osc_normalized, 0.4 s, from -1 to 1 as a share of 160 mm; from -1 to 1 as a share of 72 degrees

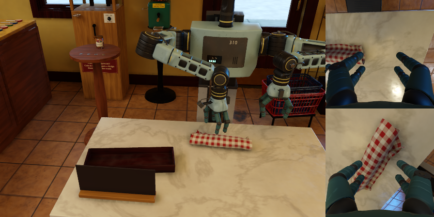R 384 -22 933, 0 0 -100, -88 -48 0, 73, tips 19 -45 131, 19 44 131, -19 45 131, -19 -45 131. L 356 208 994, 0 -1 -100, -1 100 -1, 70, tips 19 43 131, 19 -43 131, -19 -43 131, -19 43 131. Base. Camera 1441 -95 1606, -86 -12 -50, -14 99 0

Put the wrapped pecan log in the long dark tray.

[0.116, 0.125, -0.015, 0.005, 0.000, -0.250, -0.31, 0.000, 0.000, 0.000, 0.000, 0.000, 0.000, 0.000, 0.000, 0.000, 0.000, 0.000, 0.000, 0.059, 0.191, 0.099, 0.000, 0.000, 0.000, -0.26, 0.000, 0.000, 0.000, 0.000, 0.000, 0.000, 0.000, 0.000, 0.000, 0.000, 0.000, 0.000, 0.000, 0.000, 0.000]
